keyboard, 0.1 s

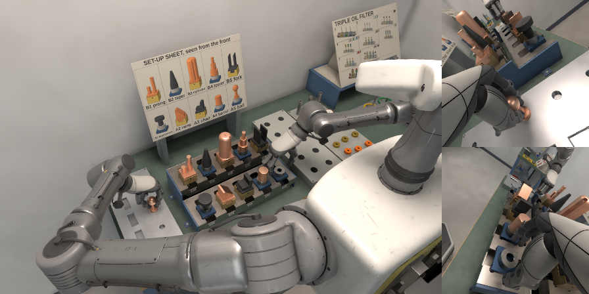R 215 893 771, 1 100 -3, -94 0 -33, 64, tips 12 11 134, 26 92 135, 7 90 136, -11 45 68. L -244 936 641, 1 100 0, -86 1 -51, 7, tips 17 -39 133, 26 -61 135, 7 -62 134, -11 -44 68. Base. Camera 975, 0 71 70, 100 0 0

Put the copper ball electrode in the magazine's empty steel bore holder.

R> r8 z19 thumb 0 -3 0 index 0 3 0 middle 0 4 0 L> x7 thumb 0 -1 -1 index -1 1 -1 middle -1 1 0 ring 0 0 -1
